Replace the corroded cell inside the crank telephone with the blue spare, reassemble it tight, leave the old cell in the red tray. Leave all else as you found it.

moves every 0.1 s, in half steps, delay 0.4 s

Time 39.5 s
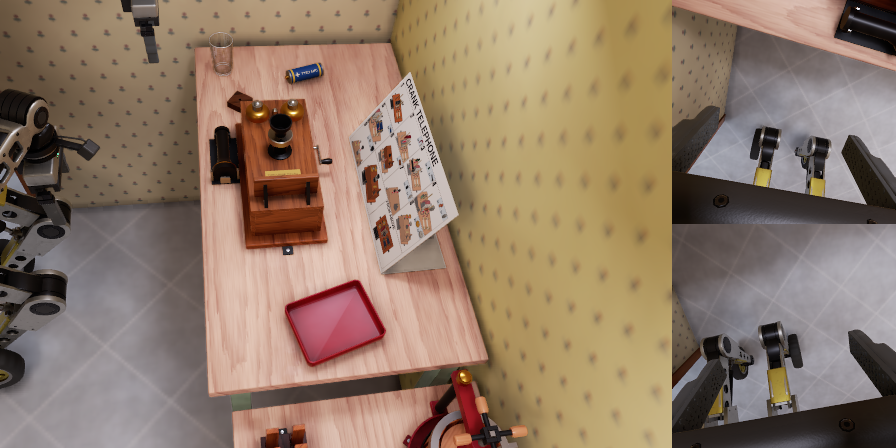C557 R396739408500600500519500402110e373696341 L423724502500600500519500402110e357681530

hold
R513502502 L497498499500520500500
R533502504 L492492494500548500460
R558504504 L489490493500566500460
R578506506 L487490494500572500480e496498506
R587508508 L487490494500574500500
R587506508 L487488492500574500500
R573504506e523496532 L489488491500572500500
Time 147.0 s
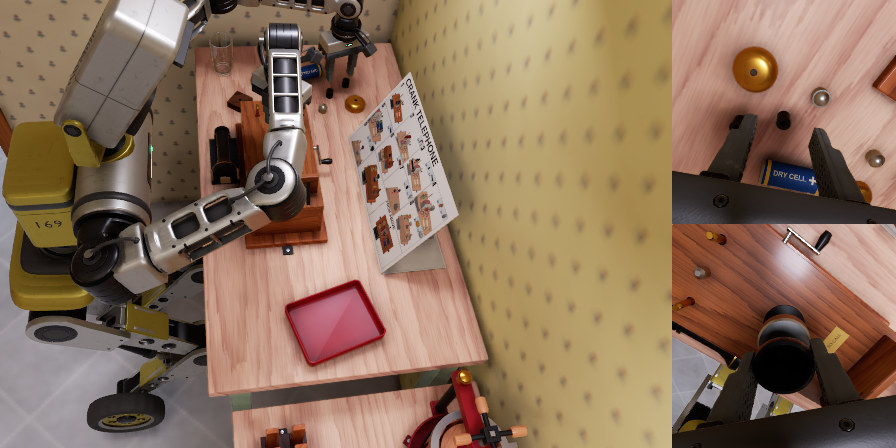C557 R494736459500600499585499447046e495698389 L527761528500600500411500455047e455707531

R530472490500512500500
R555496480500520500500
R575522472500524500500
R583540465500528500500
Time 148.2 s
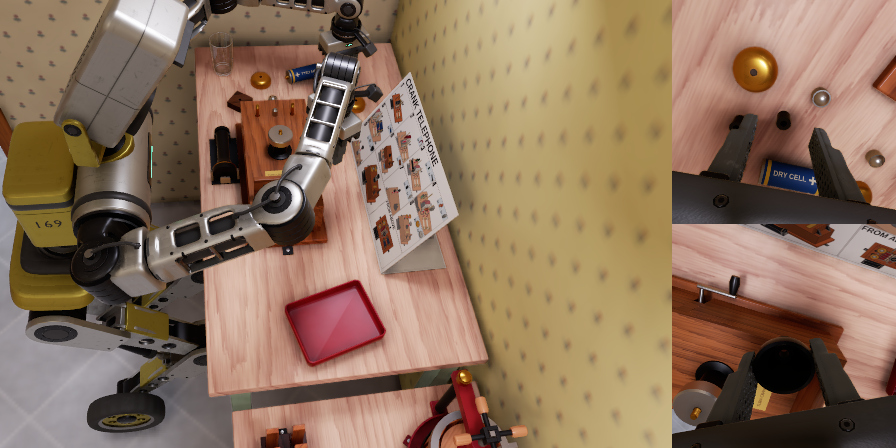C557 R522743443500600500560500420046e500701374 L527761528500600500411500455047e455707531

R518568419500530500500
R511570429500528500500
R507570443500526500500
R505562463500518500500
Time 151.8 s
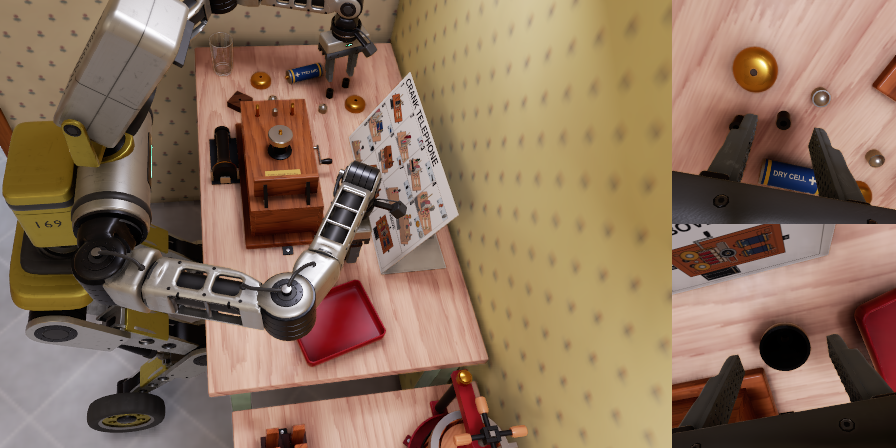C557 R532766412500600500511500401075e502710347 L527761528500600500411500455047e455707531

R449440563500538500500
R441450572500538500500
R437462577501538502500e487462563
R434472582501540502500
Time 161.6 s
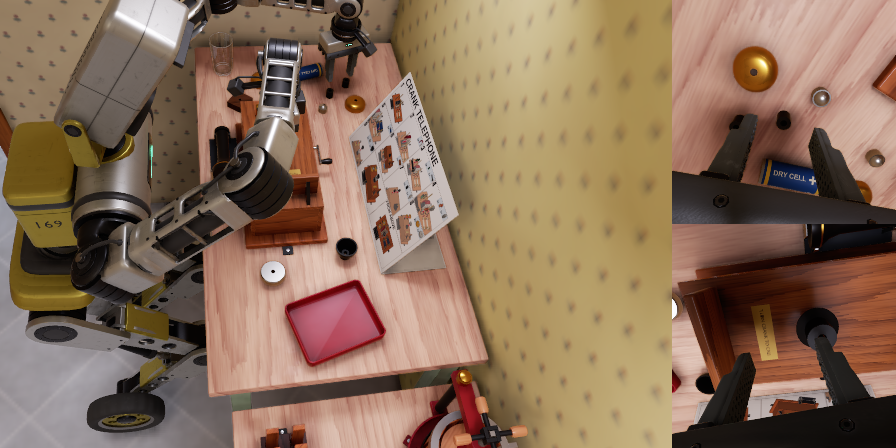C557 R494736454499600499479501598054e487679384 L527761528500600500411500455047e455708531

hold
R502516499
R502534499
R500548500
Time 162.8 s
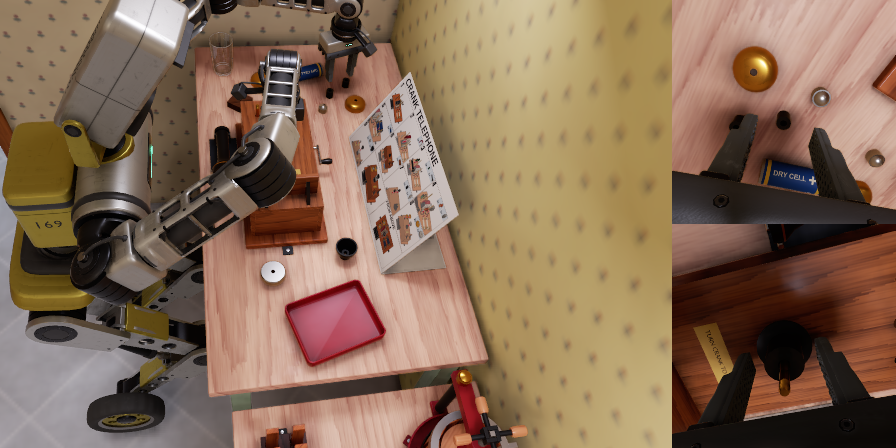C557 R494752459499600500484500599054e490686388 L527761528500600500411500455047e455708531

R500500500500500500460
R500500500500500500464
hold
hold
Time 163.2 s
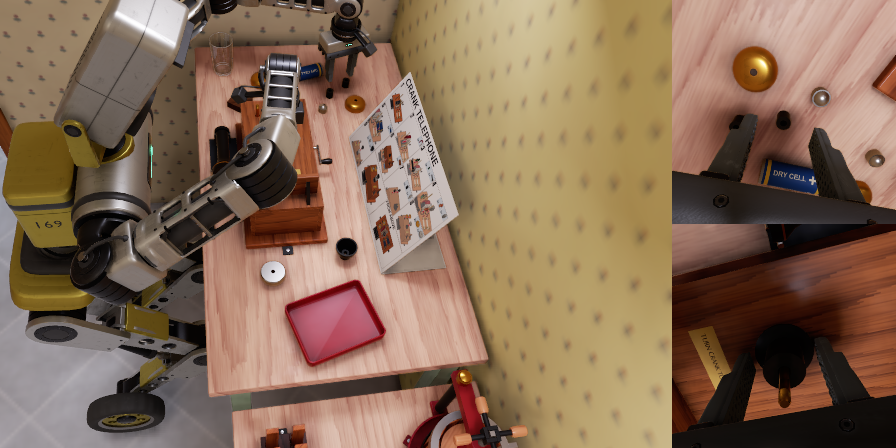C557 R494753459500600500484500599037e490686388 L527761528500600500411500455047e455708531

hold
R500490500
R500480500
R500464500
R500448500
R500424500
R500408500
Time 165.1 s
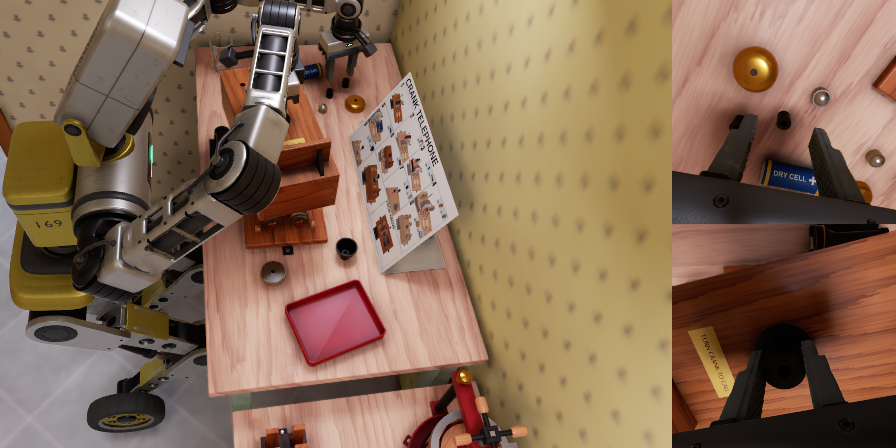C557 R492712440500600500463500593032e484671369 L527761528500600500411500455047e455707531

R489486407498482501500e489512415
R489486407500480500500e487516416
R489488407500480500500e484520417
R489490409500482500500e480526420
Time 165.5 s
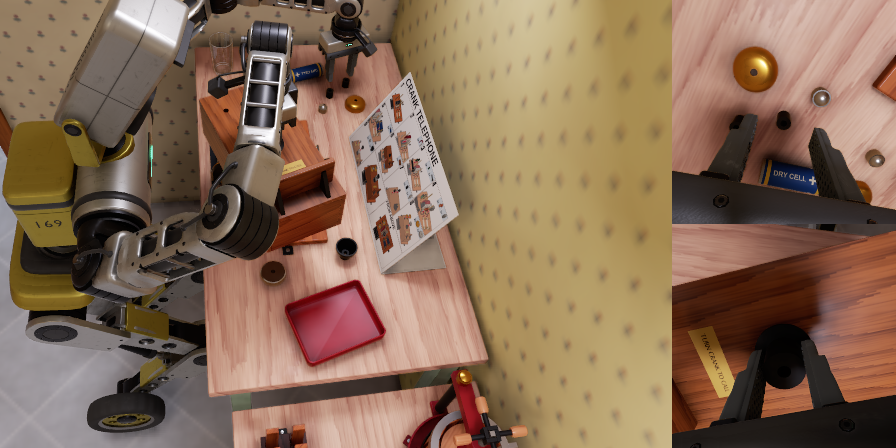C557 R489709420500600500449500586032e484672350 L527761528500600500411500455047e455707531

R489490409497482499500e470520421
R487492408497480499500e460518422
R487492408500480500500e458524423
R489494409500482500500e451526427
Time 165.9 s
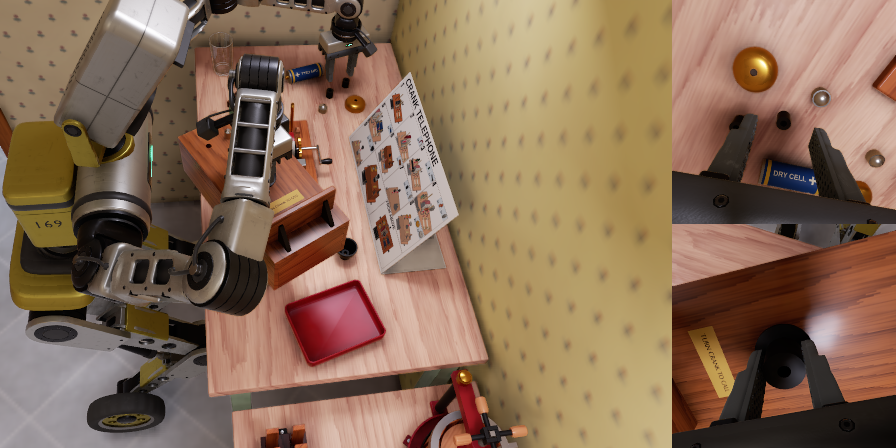C557 R487708400500600501437499578032e481677332 L527761528500600500411500455047e455708531

R489494415498482501500e454528437
R491494425498484501500e462530447
R494492443500488500500e464518461
R496492461499492498500e466506473
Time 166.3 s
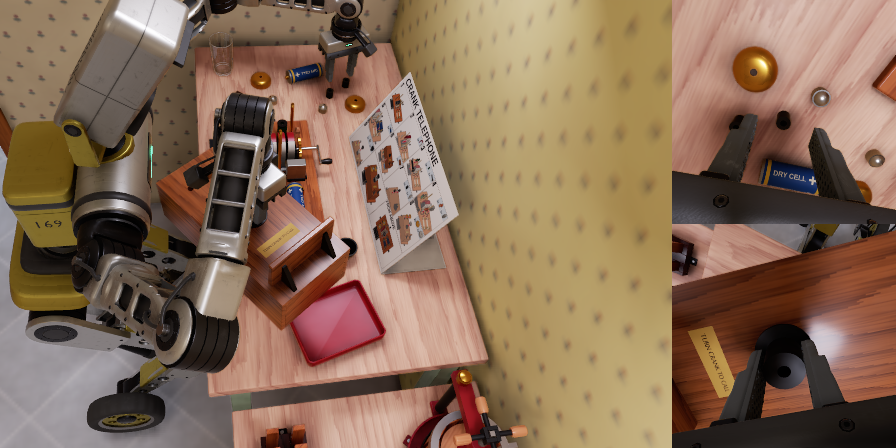C557 R485708379500600500426500567032e472682315 L527761528500600500411500455047e455707531

R496492482e477498487
R498494494e491496497
R498494501498498501500e500496500
Re501496502
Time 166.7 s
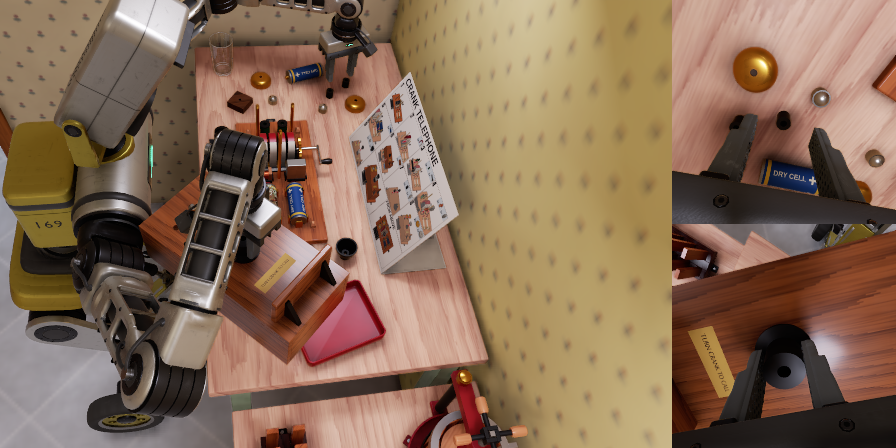C557 R483708366500600501419500559032e464687306 L527760528500600500411500455047e455707531

hold
hold
hold
Le501482496
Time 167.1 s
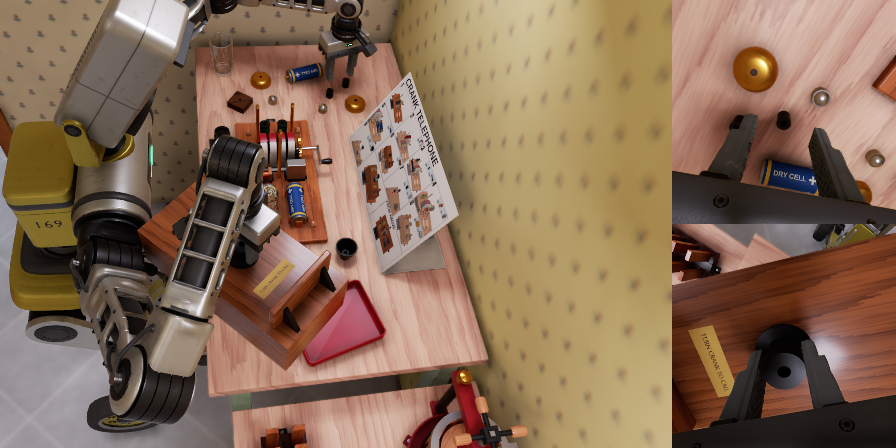C557 R483707365500600501420499559032e462687305 L527760528500600500411500455047e455707531

L500500500e501468491
Le501466489
Le500466487
Le502468487
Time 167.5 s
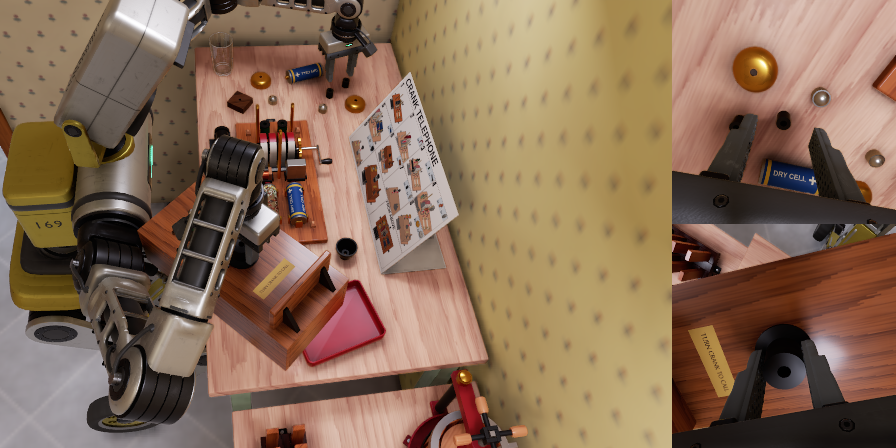C557 R483707365500600501420500559032e462687305 L527761528500600500411500455047e455706531

Le503468484
Le505468482
Le505470482
Le506470479
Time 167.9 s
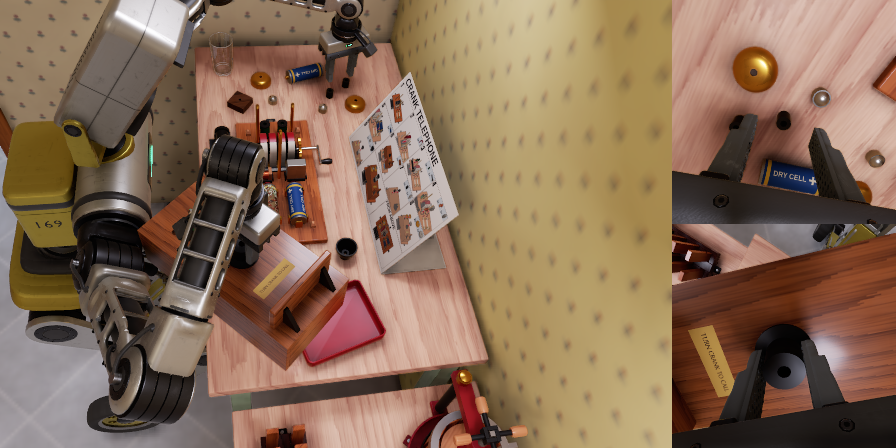C557 R483707365500600501420500559032e462687305 L527761528500600500411500455047e455699528

hold
hold
hold
L491484486500502500500
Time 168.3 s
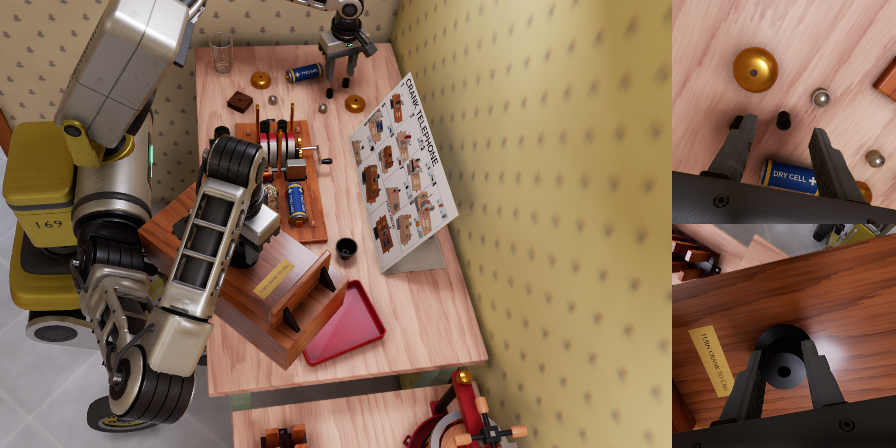C557 R483707365500600501420500559032e462687305 L527761528500600500411500455047e456692524

L485466467500504500500e482486508
L475456441500506500500e473490515
L467458423498506501500e471496520
L461458412500508500500e475502519
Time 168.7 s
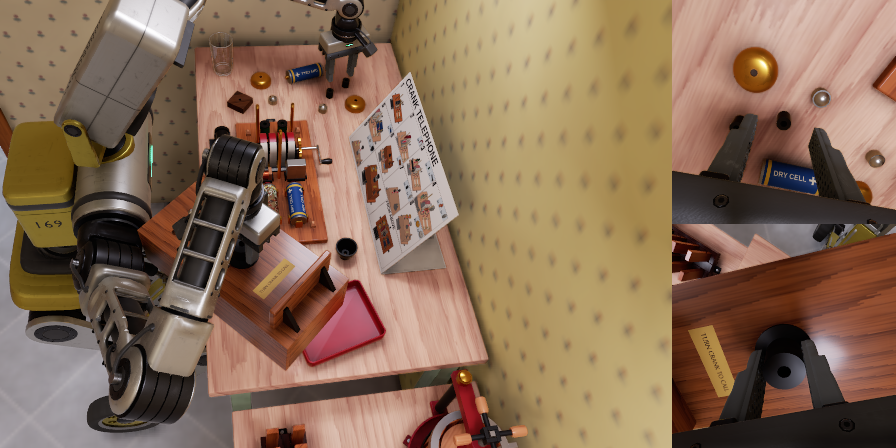C557 R483708365500600501420500559032e462687305 L527759527500600500410500456047e456691524

L460460408500508500500e483504514
L460464408500508500500e490496503
L460466408498508501500e496482493
L458468404498508501500e501474483
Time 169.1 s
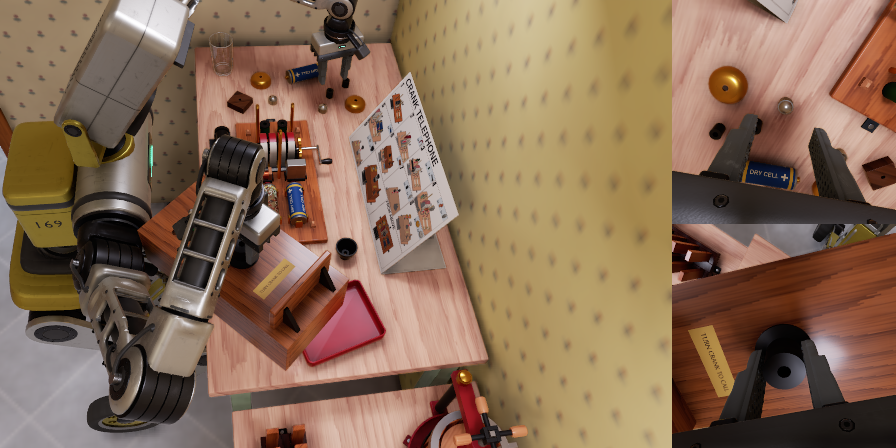C557 R483707365500600501420500559032e462687305 L520750511500600500408500460047e450689527

L458470404498508501500e503470478
L458472404498508501500
L458474404498508501500
L458482402501508502500
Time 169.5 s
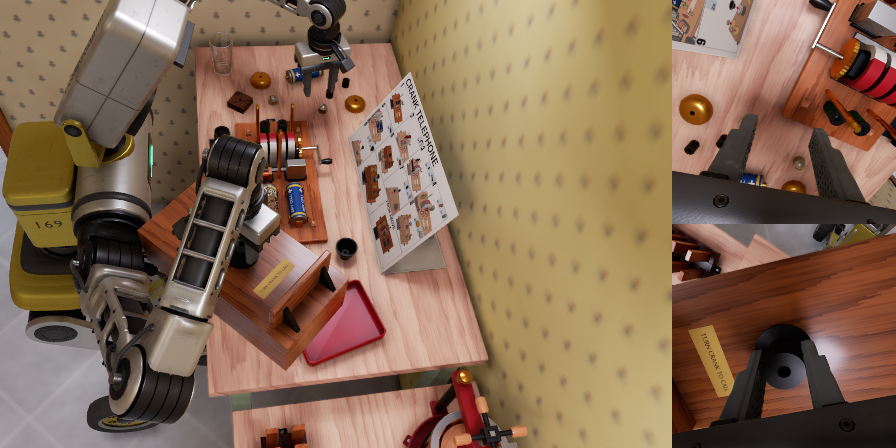C557 R483707365500600501420500559032e462687305 L512742491501600500406501466047e448686526

L458488404501508502500e518468458
L460498408498508501500e517470457
L462510414498506501500e520478458
L467524423498506501500e522486459
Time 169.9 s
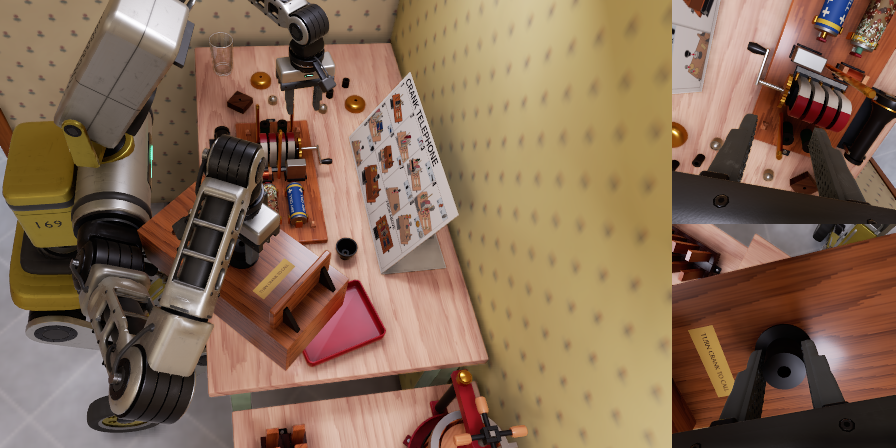C557 R483707365500600501420500559032e462687305 L503737470500600500404500471047e451680520

L471534431498506501500
L476548445500506500500
L480560456500506500500
L485574467498506501500
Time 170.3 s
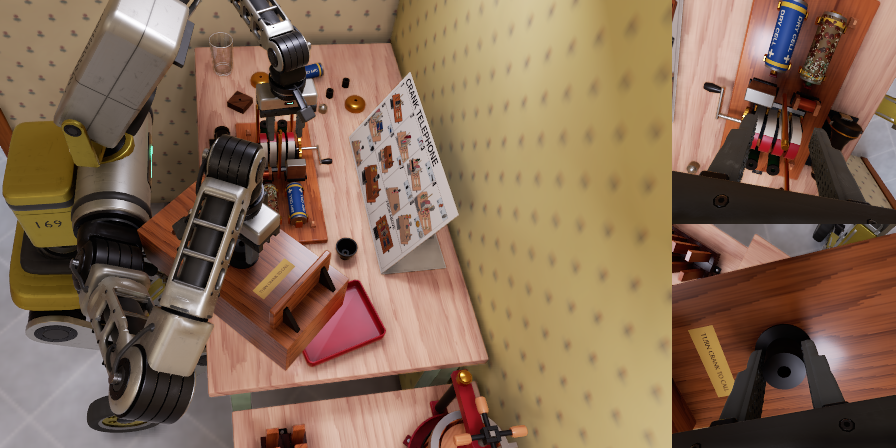C557 R483708365500600501420499559032e462687305 L495739451500600500403500476047e455675511

L491580478498506501500e532520477
L494568489500506500500e524514482
L496550495499504498500
L497528499
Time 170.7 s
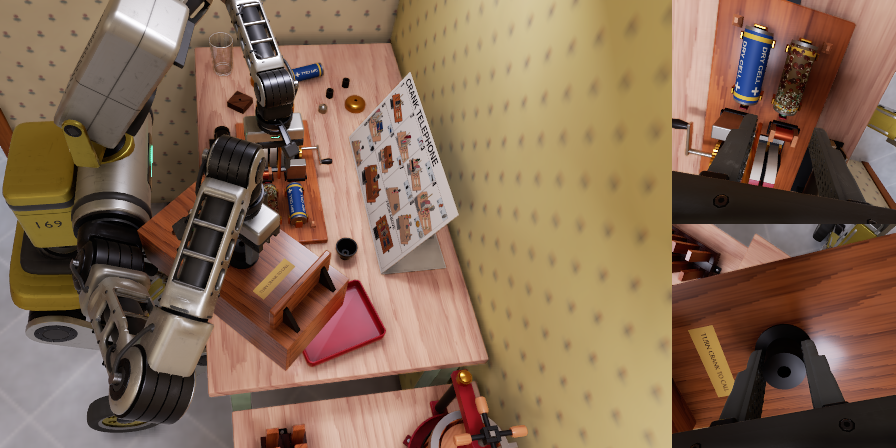C557 R483707365500600501420500559032e462687305 L490752441500600500402500481047e462677504

hold
hold
hold
hold
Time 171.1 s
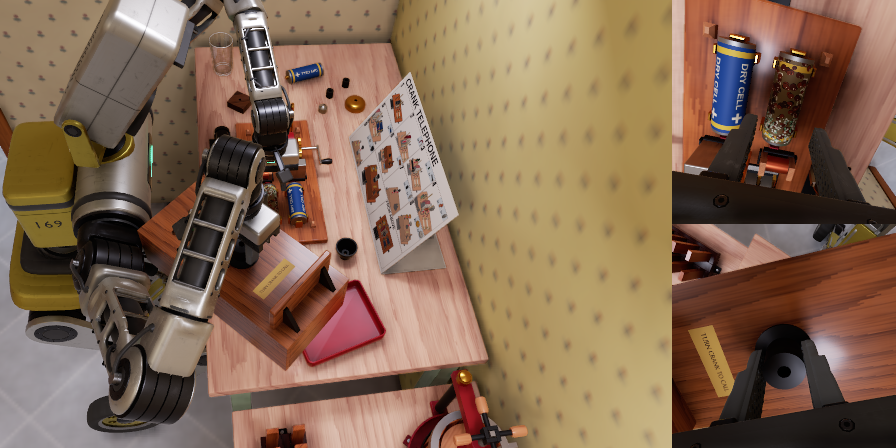C557 R483707365500600501420500559032e462687305 L490764439500600500401500484047e466680501

L501512497
L504526492500502500500
L503536491
L501540491
L501538496
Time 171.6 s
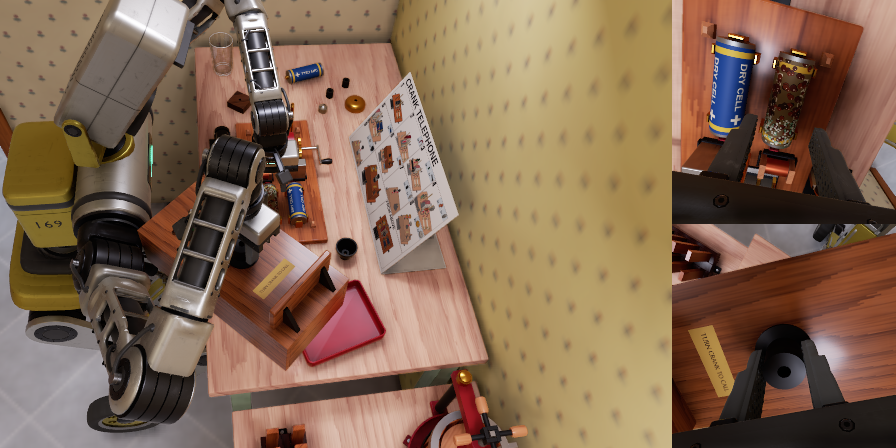C557 R483707365500600501420500559032e462687305 L490765439500600500401500484047e467680501

L501532497e513510487
L499522498e507504489
L500514500
hold
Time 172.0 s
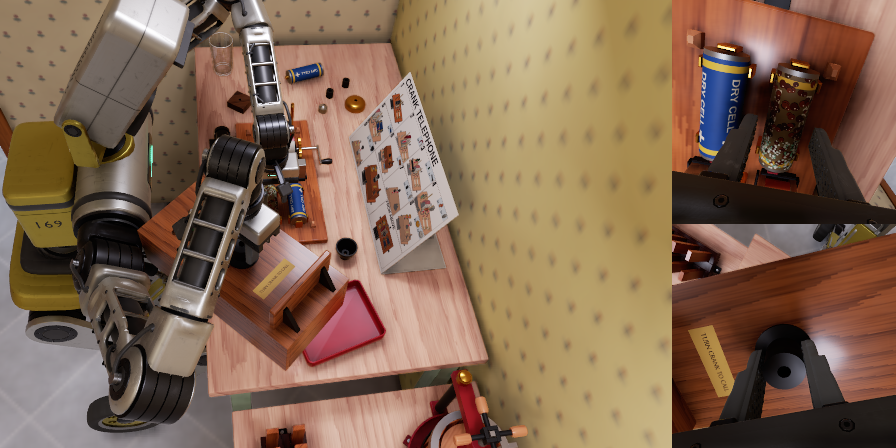C557 R483707365500600501420500559032e462687305 L490773437500600500401500484047e471684498

hold
L498498501500500500460
L498500501500500500460
L500500500500500500464
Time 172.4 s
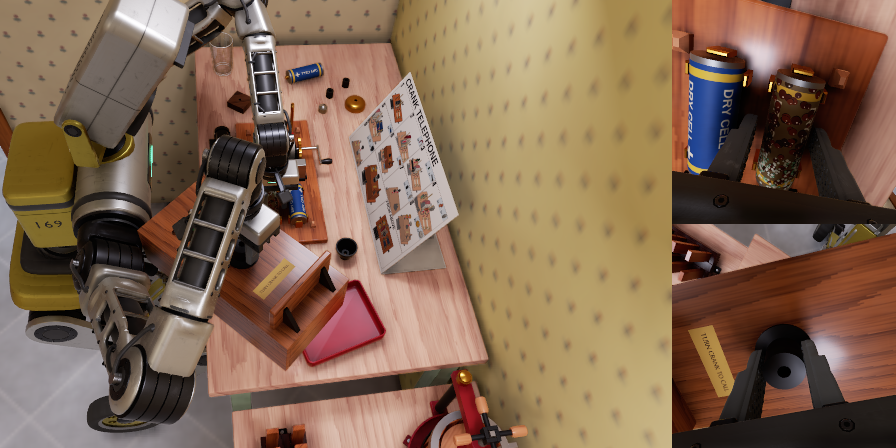C557 R483708365500600501420500559032e462687305 L490776437500600500401500484047e472685497

hold
hold
hold
L502486499
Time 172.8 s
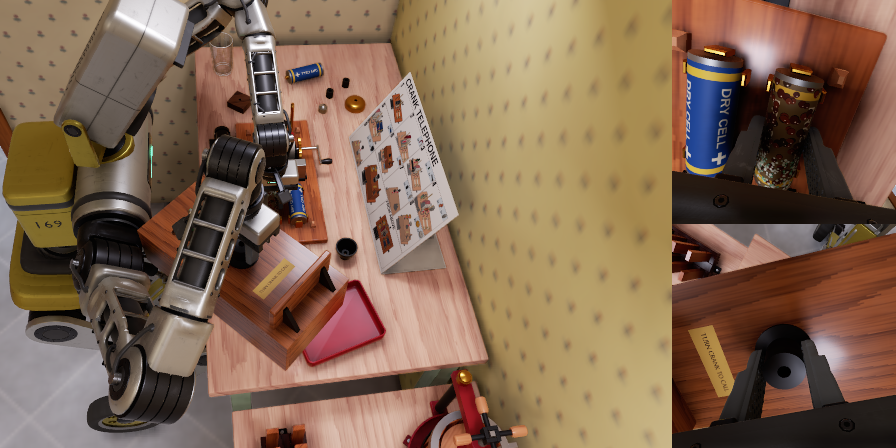C557 R483707365500600501420500559032e462687305 L490776437500600500401500484035e472685497

L502472499
L502458499
L502440499
L506420498499504498500
L506422500500510500500e476472510
L525438494500516500500e489484499
L546450485500522500500e505500488
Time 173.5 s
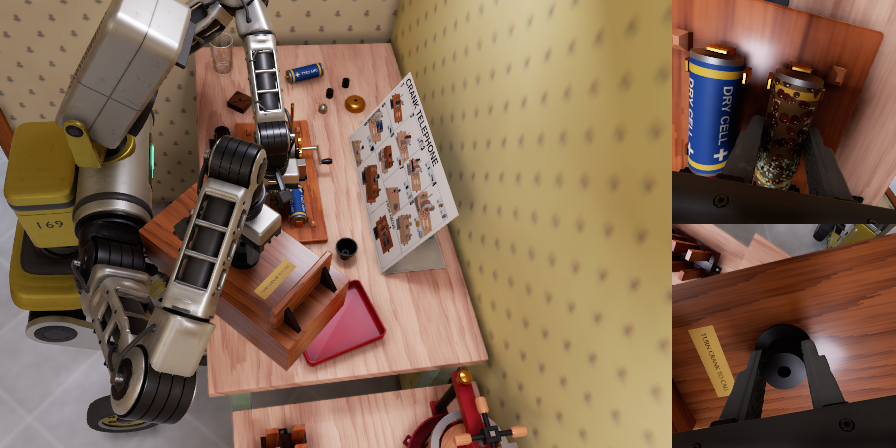C557 R483708365500600501420500559032e462687305 L491771437500600500401500484035e470683498

L571470479500528500500e525518473
L590488473500532500500e537532459
L600504470500534500500e542540448
L598512470499534498500e541544445
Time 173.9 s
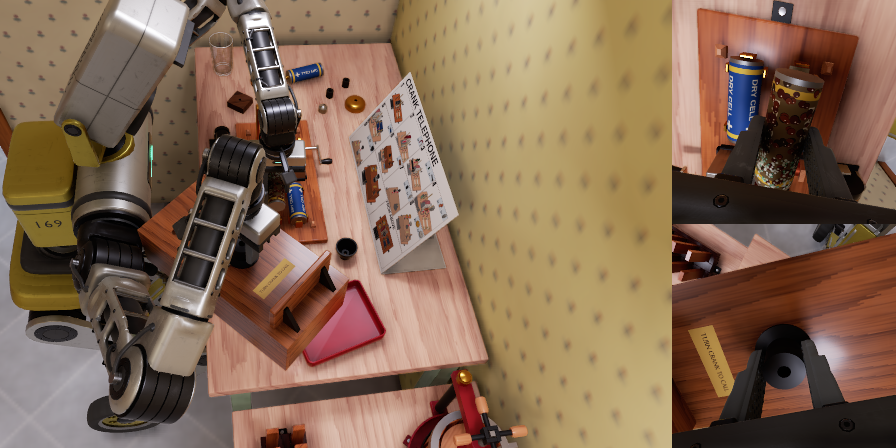C557 R483707365500600501419499559032e462687305 L496757435500600500400500496035e468680498

L579514477499528498500e531538454
L556512484499520498500e521528466
L529506493
hold
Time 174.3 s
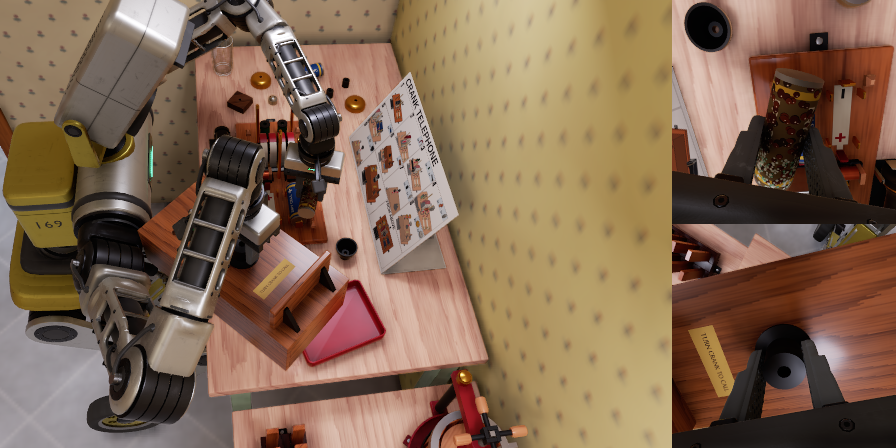C557 R483708365500600501419500559032e462687305 L516757429499600500402499521035e477688488

hold
hold
B500500499
B500500491
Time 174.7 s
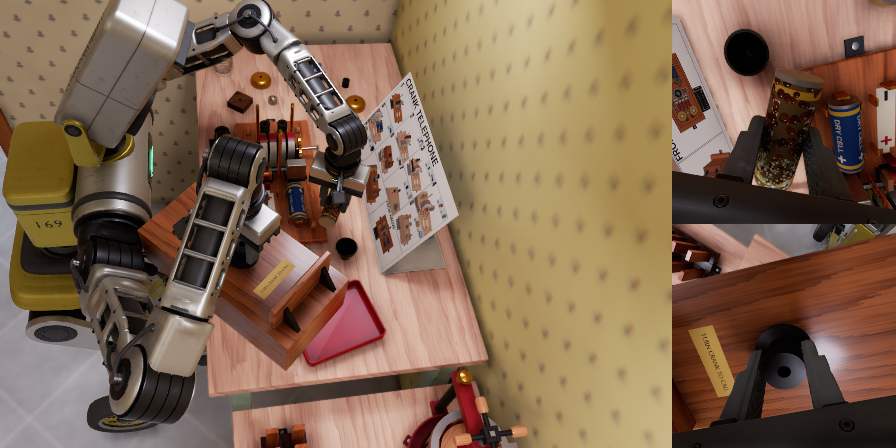C557 R483707365500600501419499559032e462687305 L524759427499600500404499529035e480692483

B500500478
L499496498500502500500 B500500462
L499496496 B500500448
R496494499 B500500438
B500500433
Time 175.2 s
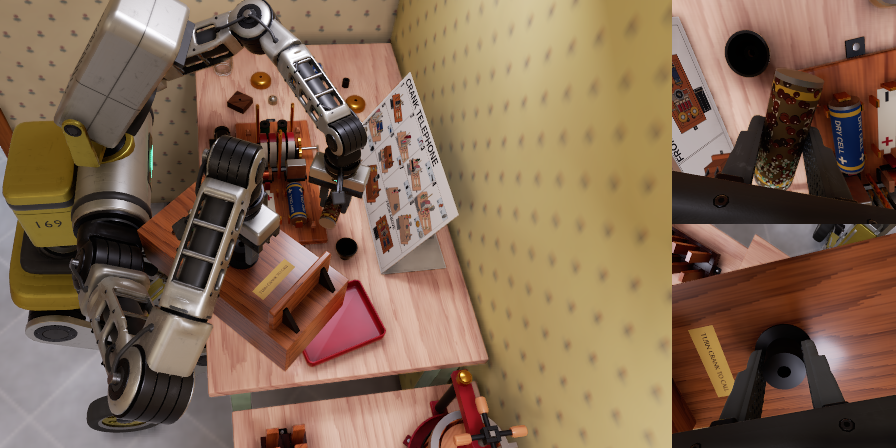C557 R482707364500600501421499561032e459687303 L524759425500600500405500531035e482692481

B500500431
B500500432
B500500438
B500500449
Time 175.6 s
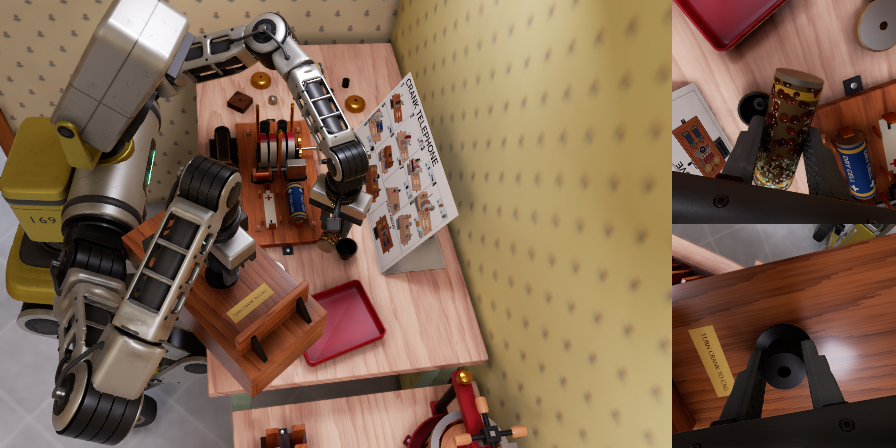C557 R473707352500600501432499573032e438687296 L524759406499600500412499547035e492692466

B500500462
R499494504 B500500477
hold
R501494504 L501496504
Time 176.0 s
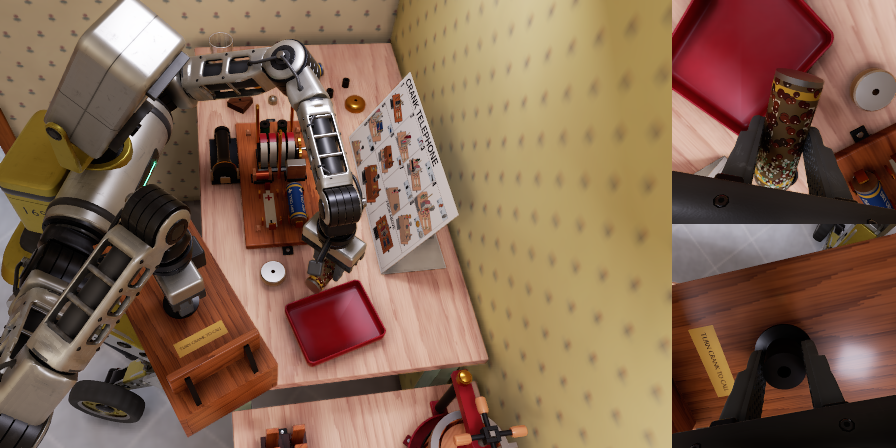C557 R459707341500600501447500585032e416687293 L520759383500600500422499563035e500692450

hold
hold
R499494503
hold
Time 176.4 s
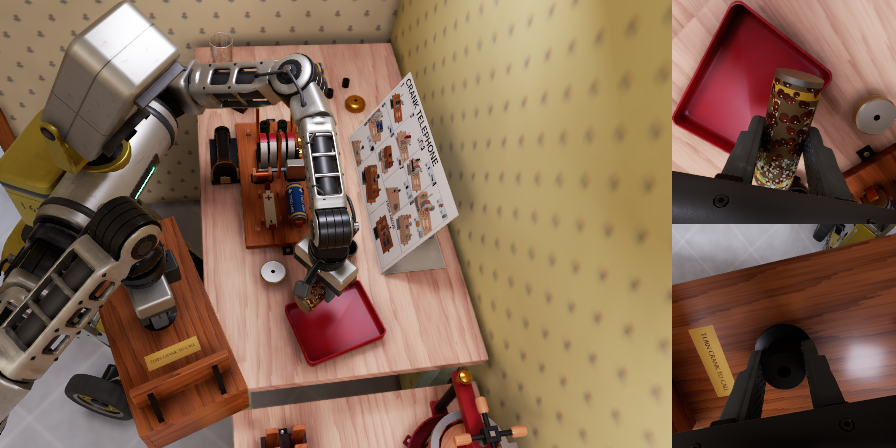C557 R455707338500600501452500588032e411687293 L518759377500600500426500567035e502692446

hold
R498492501500500500500 L510508491500506500500
L519520479500510500500
L526532470500514500500
L531534467500518500500
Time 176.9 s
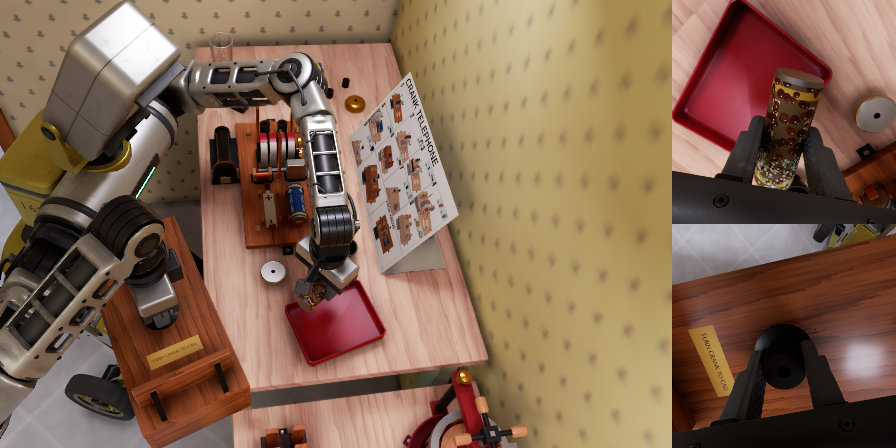C557 R455708339500600500452500588032e411687293 L518759377500600500426500567035e502692447

L529528472500516500500
L519518481499510498500
L510508491499506498500
hold
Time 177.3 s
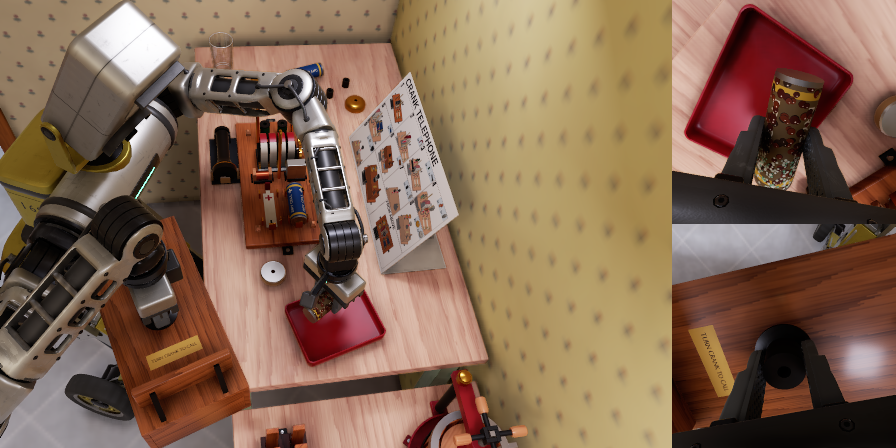C557 R455707338500600501452500588032e411687293 L524765371499600501433499575035e502700439

hold
hold
hold
hold
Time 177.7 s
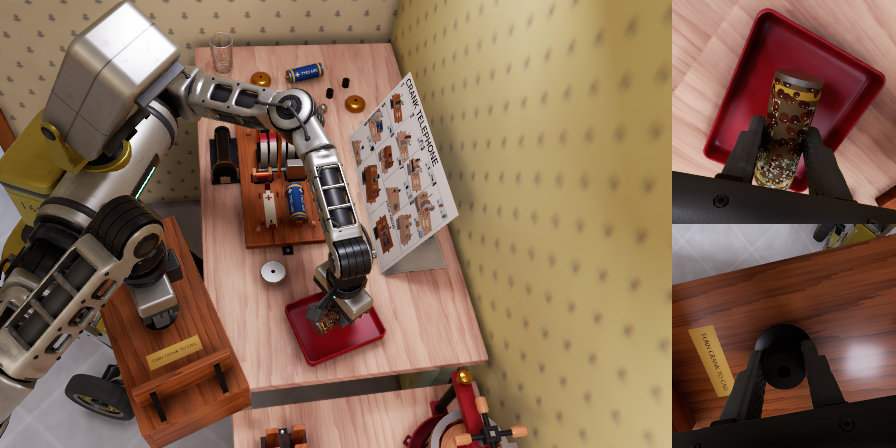C557 R455707338500600501452500588032e411687293 L527768369500600501438499578035e502703435

L499496503
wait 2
L500496500
hold
L498498501
L498508501
L500520500
L500532500
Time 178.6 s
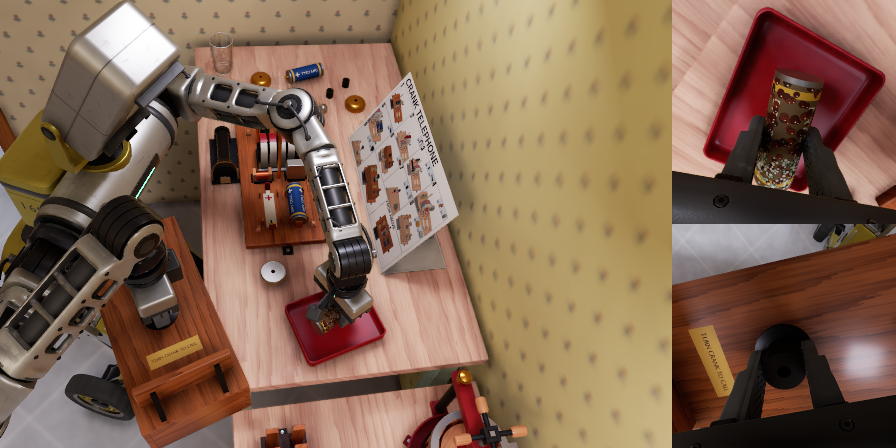C557 R455708338500600501452500588032e411687293 L527768369500600501437499578035e502703436

L500536500e501514497
L500532500e501512496
L498526501e501512497
L498518501e502510499
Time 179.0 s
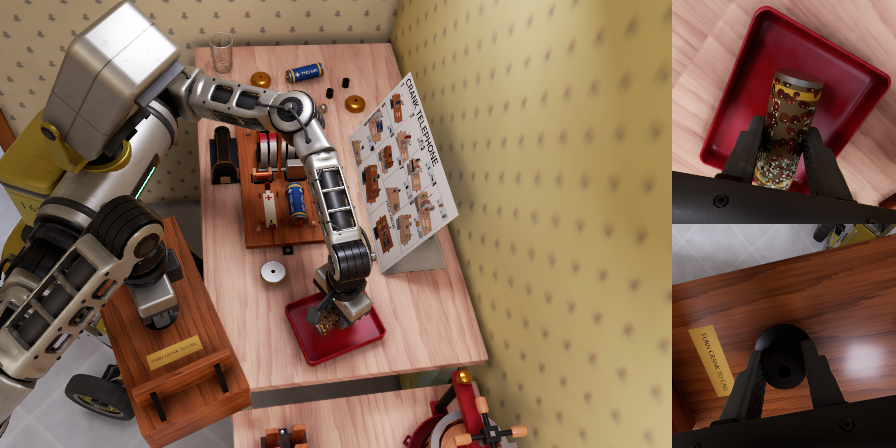C557 R455707338500600501452500588032e411687293 L527773369500600501437499578035e502706435

L500510500e500504500
hold
hold
hold
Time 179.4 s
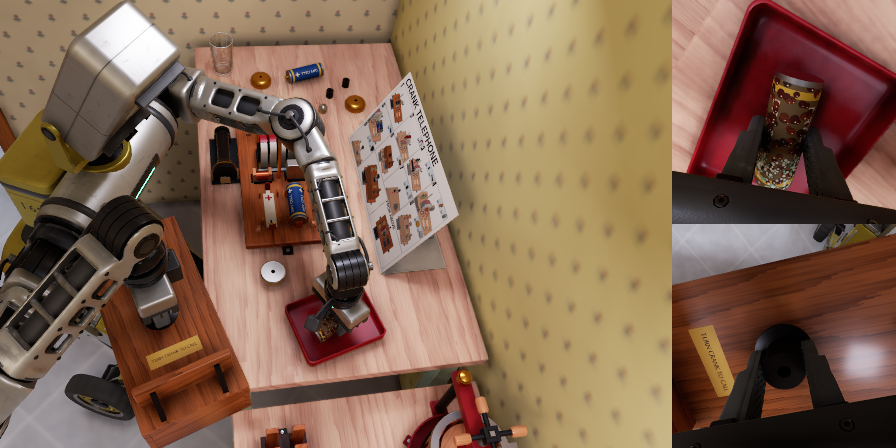C557 R455707338500600501452500588032e411687293 L526780369500600501438499578035e503708435

L498504501500500500516
hold
hold
hold
L500486500
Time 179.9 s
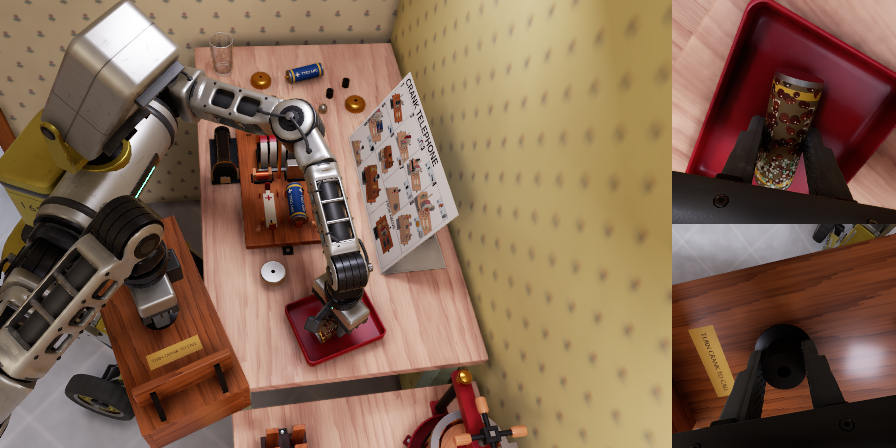C557 R455707338500600501452499588032e411687293 L527780369500600500437499578035e503708435

L500460500
L502440508500492500500
L504436524500476500500
L508440546500462500500e505454547
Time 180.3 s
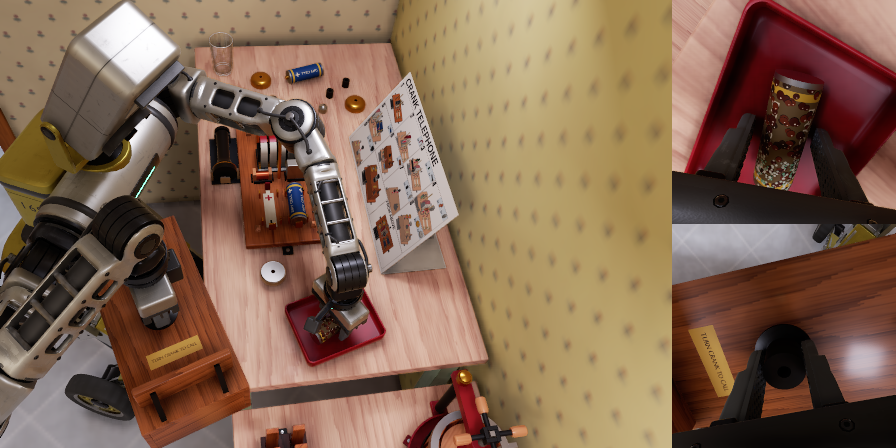C557 R455707338500600501452499588032e411687293 L526780369499600501437499578051e503708435

L512444570500454500500e506448570
L516452589500450500500e506450584
L519460599500448500500e504458591
L521468603501446502500e499466593
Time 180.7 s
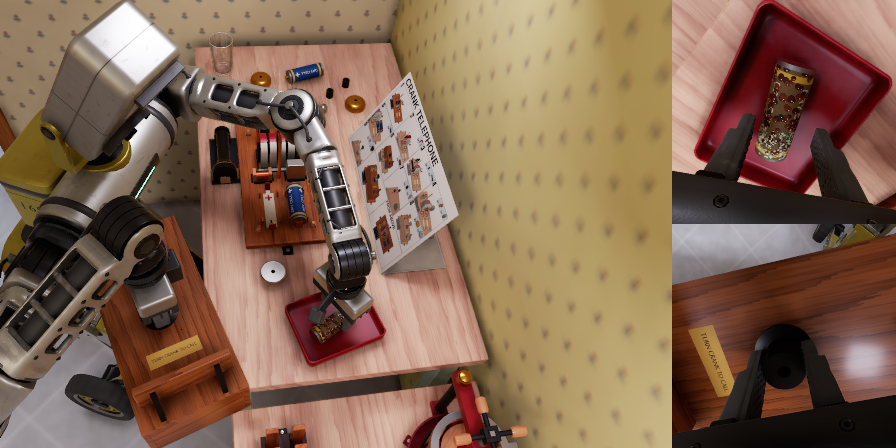C557 R455707338500600501452499588032e411687293 L527768372500600500429500570051e503700441

L519472603501446502500e494472590
L519476605500446500500e487476590
L520480607500446500500e484482587
L519482605501448502500e480488582
